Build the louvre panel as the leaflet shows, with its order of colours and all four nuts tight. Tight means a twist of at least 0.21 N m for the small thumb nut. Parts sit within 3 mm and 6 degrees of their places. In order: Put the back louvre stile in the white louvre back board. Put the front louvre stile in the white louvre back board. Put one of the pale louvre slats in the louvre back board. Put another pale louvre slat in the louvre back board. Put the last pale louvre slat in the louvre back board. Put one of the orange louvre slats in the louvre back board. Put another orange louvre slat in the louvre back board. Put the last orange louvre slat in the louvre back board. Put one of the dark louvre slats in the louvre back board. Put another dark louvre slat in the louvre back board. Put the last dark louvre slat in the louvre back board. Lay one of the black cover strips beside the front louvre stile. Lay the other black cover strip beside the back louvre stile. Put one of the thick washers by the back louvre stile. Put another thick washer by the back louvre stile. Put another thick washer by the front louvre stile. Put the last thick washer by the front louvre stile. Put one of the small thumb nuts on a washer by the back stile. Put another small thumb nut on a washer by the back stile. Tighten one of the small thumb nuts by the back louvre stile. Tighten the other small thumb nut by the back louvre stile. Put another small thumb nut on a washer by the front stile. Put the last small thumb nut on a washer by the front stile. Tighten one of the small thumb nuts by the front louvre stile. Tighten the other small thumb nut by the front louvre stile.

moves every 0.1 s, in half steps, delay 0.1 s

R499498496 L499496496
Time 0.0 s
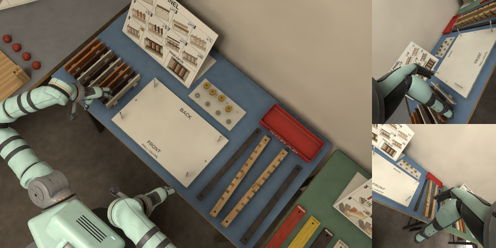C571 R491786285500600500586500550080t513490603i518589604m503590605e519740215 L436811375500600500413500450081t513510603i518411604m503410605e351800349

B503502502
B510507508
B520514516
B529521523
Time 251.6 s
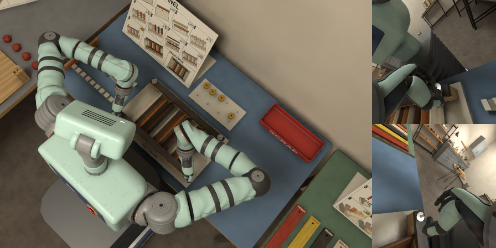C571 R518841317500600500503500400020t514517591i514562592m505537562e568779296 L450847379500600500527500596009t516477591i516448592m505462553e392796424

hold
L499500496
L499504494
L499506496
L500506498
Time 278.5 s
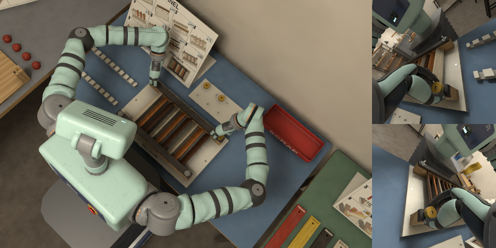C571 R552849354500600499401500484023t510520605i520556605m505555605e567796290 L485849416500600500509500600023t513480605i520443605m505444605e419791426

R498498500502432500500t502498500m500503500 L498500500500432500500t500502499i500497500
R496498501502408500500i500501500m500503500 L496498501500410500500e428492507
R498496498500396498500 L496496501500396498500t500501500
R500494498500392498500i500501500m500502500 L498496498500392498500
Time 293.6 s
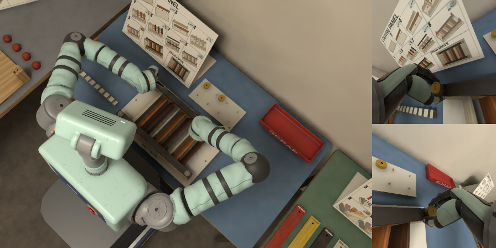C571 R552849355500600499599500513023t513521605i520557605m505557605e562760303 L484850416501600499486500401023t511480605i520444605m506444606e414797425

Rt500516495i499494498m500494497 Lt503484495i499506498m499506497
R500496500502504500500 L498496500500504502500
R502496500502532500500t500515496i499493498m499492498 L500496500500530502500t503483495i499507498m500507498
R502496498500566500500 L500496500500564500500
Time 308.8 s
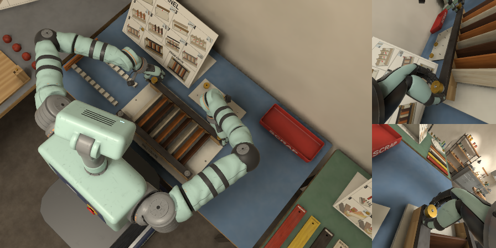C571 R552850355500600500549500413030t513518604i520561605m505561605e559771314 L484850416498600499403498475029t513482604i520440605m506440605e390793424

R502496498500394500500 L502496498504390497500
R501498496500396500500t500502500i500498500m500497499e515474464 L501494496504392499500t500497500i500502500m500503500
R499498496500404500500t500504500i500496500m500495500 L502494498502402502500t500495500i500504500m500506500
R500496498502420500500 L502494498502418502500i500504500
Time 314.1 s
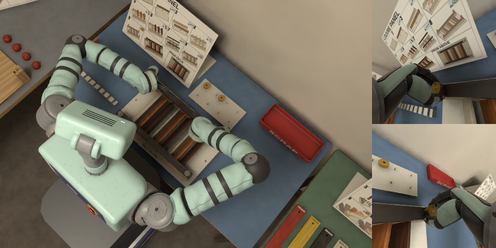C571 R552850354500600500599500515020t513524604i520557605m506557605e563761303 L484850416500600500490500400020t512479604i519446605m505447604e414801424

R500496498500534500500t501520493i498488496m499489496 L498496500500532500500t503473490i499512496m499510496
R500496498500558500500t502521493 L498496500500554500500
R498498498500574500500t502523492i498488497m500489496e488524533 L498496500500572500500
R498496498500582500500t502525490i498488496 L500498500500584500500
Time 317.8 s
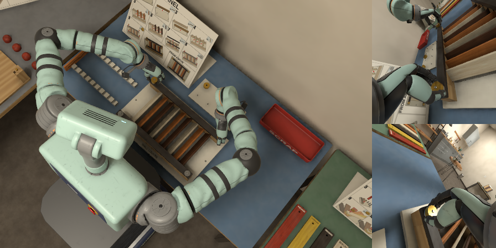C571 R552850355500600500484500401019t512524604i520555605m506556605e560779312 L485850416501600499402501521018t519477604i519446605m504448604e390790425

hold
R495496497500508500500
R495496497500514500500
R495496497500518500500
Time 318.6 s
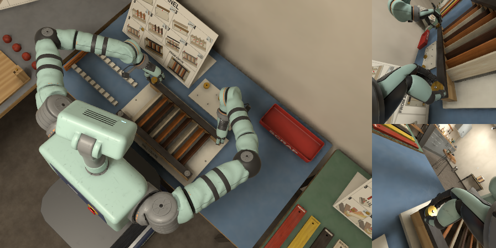C571 R552850355500600499471499404019t512523604i520554605m506556605e561781311 L485850416501600499402501521018t519477604i519446605m504448605e390790425

R493496497502516500500t507526490
R493496497500518500500
R493496497500518500500 Lt486476490i499512496
hold
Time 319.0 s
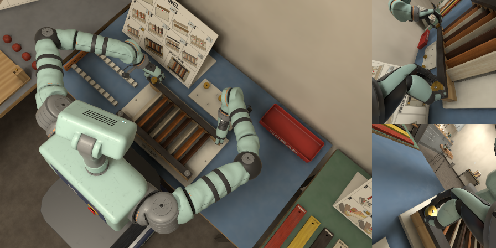C571 R552850355500600500462500407019t512523604i520554605m506556605e562782310 L485850416501600499402501521018t519477604i519446605m504448605e390790425

R494496499500504500500
hold
hold
R494496499500506500500
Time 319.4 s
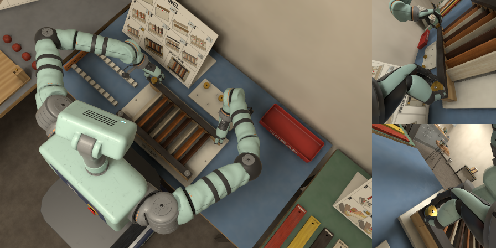C571 R552850354500600500457500409019t512523604i520554605m506556605e562783309 L485850416501600499402501521018t518477604i520446605m504448605e390790425

R494496499500514500500
R494496499500518500500
R494496499500518500500
R494496499502512500500
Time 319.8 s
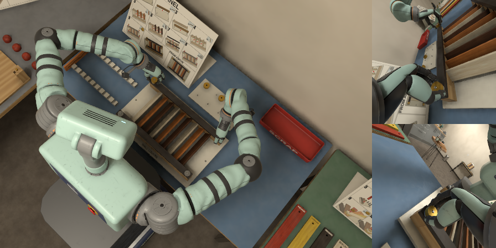C571 R552850354500600499450499413019t512523604i520554605m506556605e562784308 L485850416501600499402501521018t518477604i520446605m504448605e390790425

Rt508527489
hold
hold
R494496499500508500500
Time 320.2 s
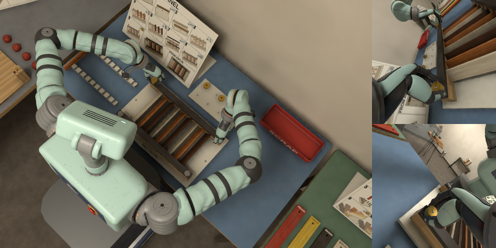C571 R552850354500600500446500416019t512523604i520553605m506556605e563785307 L485850416501600499402501521018t518477604i520446605m504448605e390790425

R494496499500516500500
R494496499500518500500
R494496499500516500500
R492496500500510500500
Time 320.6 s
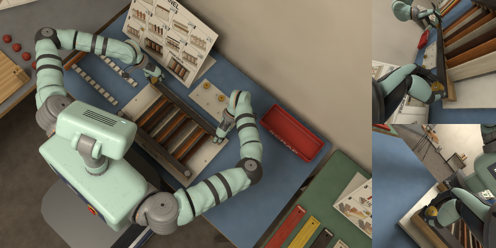C571 R552850354500600499437499422019t512523604i520553605m506556605e563786306 L485850416501600499402501521018t518477604i520446605m504448605e390790425

hold
R492496500502502500500
hold
hold
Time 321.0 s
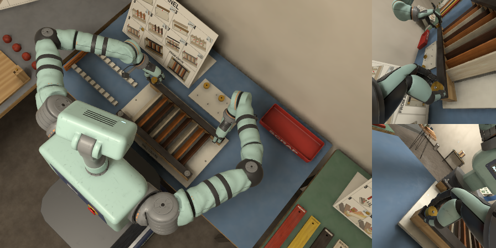C571 R552850354500600500435500424019t512523604i520553605m506556605e564787305 L485850416501600499402501521018t518477604i520446605m504448605e390790425

R496496499 L496498499500500500500
hold
hold
hold
R496496499t509527489i498490497 L498498498500500500500
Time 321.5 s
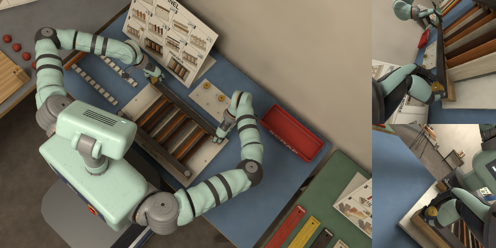C571 R552850354500600500435500424019t512523604i520553605m506556605e564787305 L484850416500600499402501520018t517477604i520446605m504447605e390790425

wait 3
Rt509526490i498491497m498489496 Lt490477491i499511496m501510495
Rt504513496i499496498m499495498 Lt495489497i500505498m501505498
Rt499500500i500501500m501500500 Lt500501500i500499500m499500500
Rt500499500m501501500 Lm499499500
Rt500499500i500502500m501502500 Lt499502500i499498500m499498500
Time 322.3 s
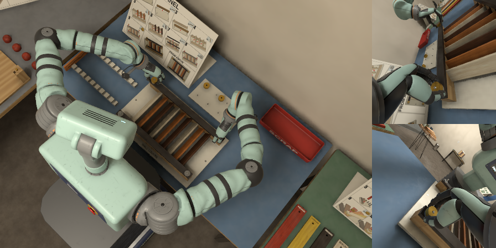C571 R552850354500600500434500424019t513522604i521553605m506556605e564787305 L484850416500600499402500519019t518477604i521446605m505446605e390790425

Rt501499500i500502500m500502500 Lt498502500i500498500m500498500
Rt500498500i500503500m500503500 Lt498503500i500497500m500497500
Rt500492500i500510500m499508500 L498496498t497508500i500491500m501491500
Ri499509500m499506500 Lt497507500i500493500m501491500
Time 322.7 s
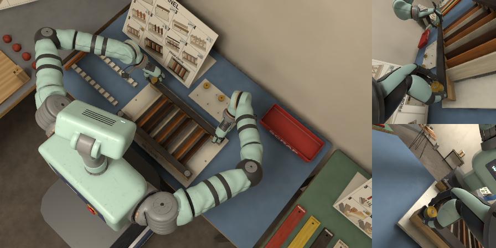C571 R552850354500600500434500425026t513519605i521556605m507559605e564787305 L484850416500600499402501519024t517480604i520442605m504443605e390790425

Rt500495500i499506500 Lt497505500m501494500
Rt500499500 Lm501498500
Lt498500500
Rt500501500
hold
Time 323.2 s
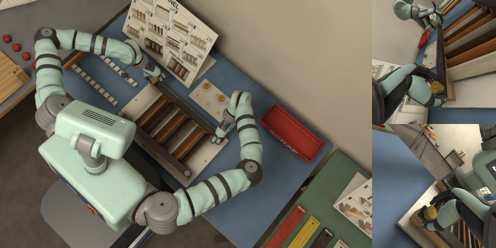C571 R552850354500600500434500425039t512513605i520564605m506565605e564787305 L484850416500600499402501520038t513486604i520435605m505435605e390790425

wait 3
R499498496
hold
hold
R499496496 Lt500501500i500499500m500499500
Lt500502500i500498500m500498500
hold
L500492500502502500500
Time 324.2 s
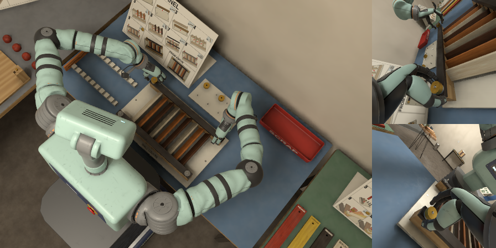C571 R552850354500600500434500425038t512514605i520564605m506565605e564787304 L484850416500600499402501520040t513487604i520434605m505434605e390790425

L502482502502504500500
L502474500
L500474498
L500482498500486500500
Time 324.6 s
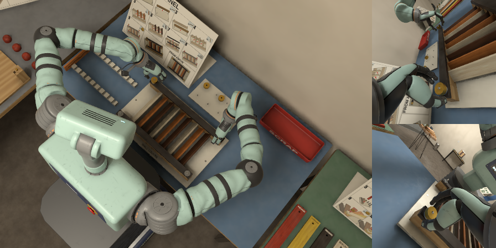C571 R552850354500600500434500425038t512514605i520564605m506565605e564787304 L484847417501600500402501521042t513488604i520434605m505433605e390789425

L500490498500462500500
L498496498500436502500
L497498496500414502500
L501498496500398500500
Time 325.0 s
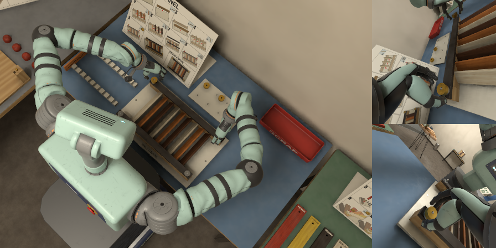C571 R552850354500600500434500425038t512514605i520564605m506565605e564787304 L484845417499600500401499485042t513488604i520434605m505433605e389787425

L502496498502392500500
L502494498502390500500
L502496498502390500500
R500498498 L502496498502404502500
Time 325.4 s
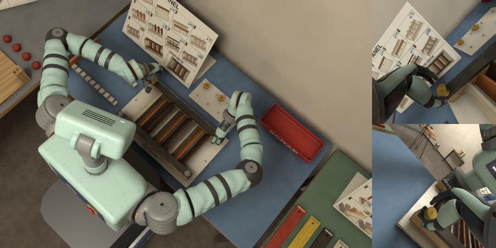C571 R552850354500600500434500425038t512514605i520564605m506565605e564787304 L484845417501600498444499417042t513488604i520434605m505433605e399792426

L501496496503426504500
L499496496503452504500
L498498498502480502500
hold
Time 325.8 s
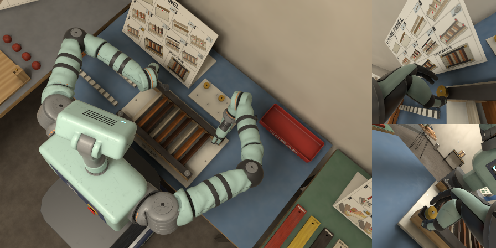C571 R552850354500600500434500424038t512514605i520564605m506565605e564787304 L485845417501600500490500401042t513488604i520434605m505433605e415792426

hold
hold
hold
L499506494500498502500
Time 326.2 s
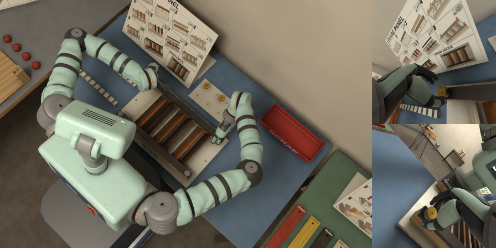C571 R552850354500600500434500425038t512514605i520564605m506565605e564787304 L485845417500600500490500401042t513488604i520434605m505433605e415792426

L496514493
L497518495
L497518496
L498510498
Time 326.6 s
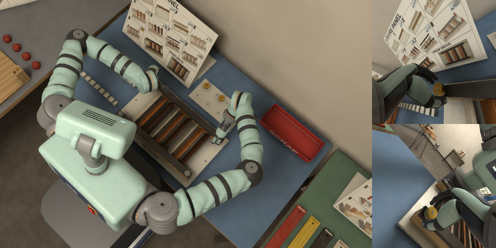C571 R552850354500600500434500425038t512514605i520564605m506565605e564787304 L484849416500600500491500400042t513488604i520434605m505433605e416794426

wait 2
Lt500497500i500503500m500503500
Lt500491500i500508500m500508500
Lt500494500i500507500m500507500
Lt500494500i499502500m500502500
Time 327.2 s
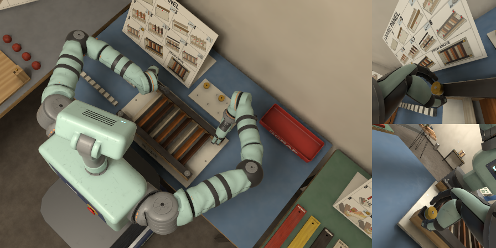C571 R552850354500600500434500425038t512514605i520564605m506565605e564787304 L484850416500600500491500400037t513485604i520436605m505436605e416795426

Lt499500500i500502500m500501500
Lt500497500i500505500m500505500
Lt500496500i500505500m500505500
Li500504500m500505500
Lt500498500i500501500m500501500
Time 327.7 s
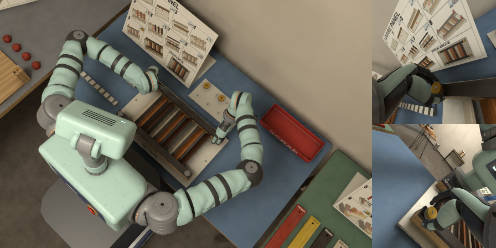C571 R552850354500600500434500425038t512514605i520564605m506565605e564787304 L484850416500600500491500400024t513480604i520443605m505443605e416795426

L500498498t501493498i499503499m500502499
Lt501488497i499506498m500504498
Lt501486496i499506498m500505498
Lt502485496i499508498m500506498
hold
Lm500506498
Lt502485496
hold
Lt503481494i499509497m499508497
Lt504475491i498512496m499511496
L500496498500504500500i498513496
L500496498498526500500t504474491i498513496m500511496
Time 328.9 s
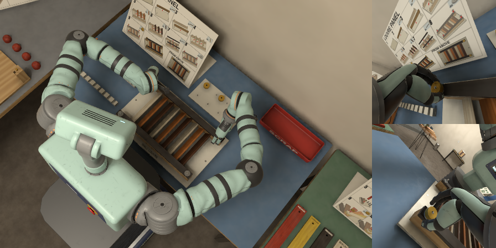C571 R552850354500600500434500425038t512514605i520564605m506565605e564787304 L484850416500600500490500400019t512477604i520445605m505446605e416795426

L500496498498548500500t504474490
L500496498500556498500i498514495
L502496498500554498500t501475490
L502496498500534500500
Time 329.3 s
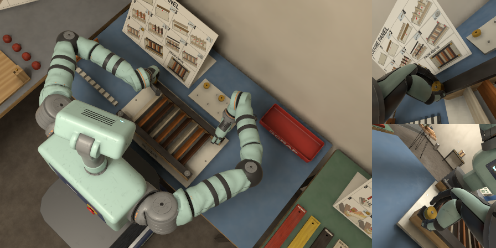C571 R552850354500600500434500424038t512514605i520564605m506565605e564787304 L484850416499600500457499410018t517477604i519444605m505448604e408797426

L503496495502512500500t496475490i499516495m500508496
hold
Lt493475490m500507497
L503496495498504498500
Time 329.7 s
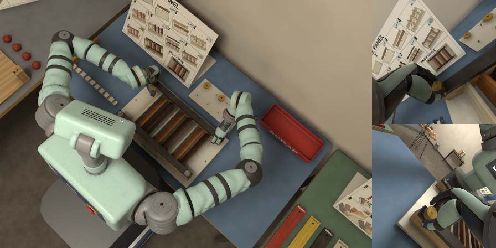C571 R552850354500600500434500425038t512514605i520564605m506565605e564787304 L484850416499600501448500414018t519477604i519444605m505449604e404797426

L505496495498516498500
L505496495500530500500
L505496493500536500500t492475490
L505496493500534500500
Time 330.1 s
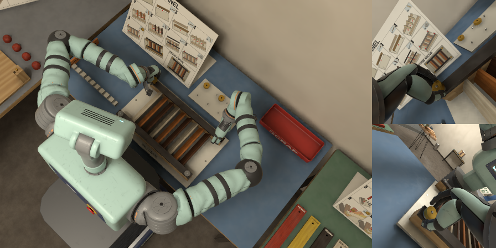C571 R552850354500600500434500424038t512514605i520564605m506565605e564787304 L484850417500600500436500423018t518477604i519444606m505449604e400796425

L505496493500522500500
Lt491474489m500505497
hold
hold
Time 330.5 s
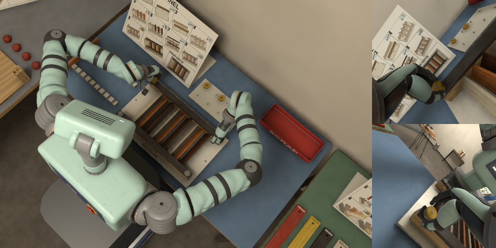C571 R552850354500600500434500425038t512514605i520564605m506565605e564787304 L484850417500600500427500431018t517477604i519444606m504449604e397795425

L503496495500510500500t491475490i499516495
L503496495500518500500
L503496495498520500500
L503496495498518500500t490475490i497514495m501507497
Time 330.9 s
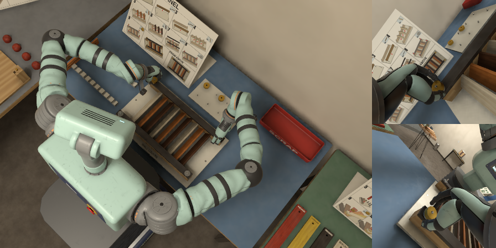C571 R552850354500600500434500425038t512514605i520564605m506565605e564787304 L484850416500600501422500437017t516477604i522445606m504449604e396794425

L503496495500512500500
hold
hold
L502496498500500500500t489475489m501506498
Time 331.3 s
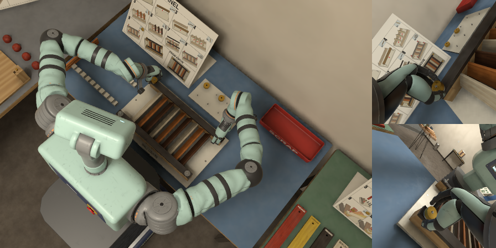C571 R552850354500600500434500425038t512514605i520564605m506565605e564787304 L484850417500600500418500442018t516477604i522445606m504449604e394794425

hold
hold
Lt495475490i496517494m501508497
L500496492t512481494i496516495m500509496
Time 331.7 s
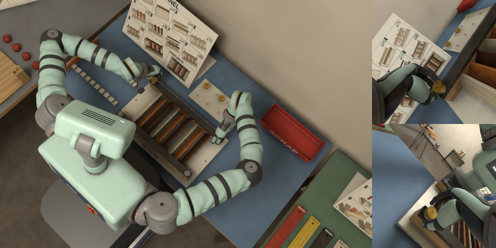C571 R552850354500600500434500425038t512514605i520564605m506565605e564787304 L484850417500600501418500442003t501464599i522446605m505451603e394794425

Lt514488497i496515495
Li496516495m500508496
Lt513489496
Lt512489497
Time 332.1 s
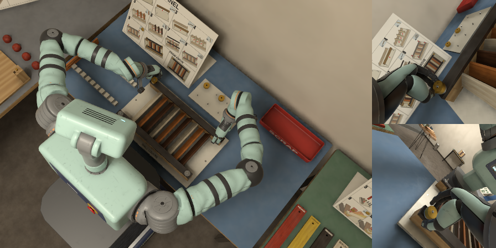C571 R552850354500600500434500425038t512514605i520564605m506565605e564787304 L484850418500600501418501443000t501461599i521446606m505453603e394793425

Lt511499501i498509497m500500499
Lt509514504i499496499m500489501
Lt508523505i499490499m500484502
Lt509525505i499489500m500482502
Lt510521503i499491500
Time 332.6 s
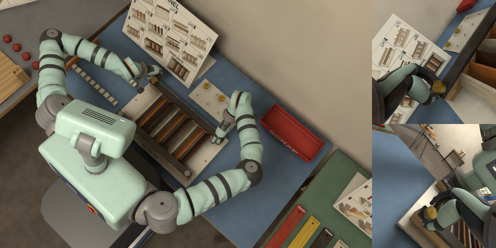C571 R552850354500600500434500425038t512514605i520564605m506565605e564787304 L484850417500600500418500443022t505476603i520440605m505442605e394793425

Lt507509501i500496500m500495500
Lt503501500i500500499m500500499
Li500501500m500501500
Li500501500m500501500
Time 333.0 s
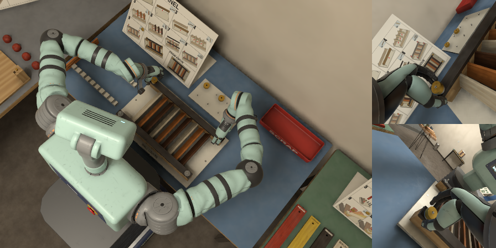C571 R552850354500600500434500425038t512514605i520564605m506565605e564787304 L484850416500600500418500443041t513488604i520435605m505435605e394793425

hold
Lt500499500
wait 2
R496480499 L502480498500502500500
R494462501500498500500t500501500 L501462496
